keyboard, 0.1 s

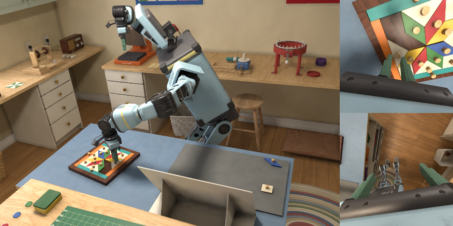R -326 524 1872, 0 100 0, -11 0 99, 110. L -351 913 1236, 0 100 0, -46 0 89, 21. Base. Camera 971, -4 48 88, 100 8 0

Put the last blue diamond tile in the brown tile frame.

L> d20 r4 s4 z5
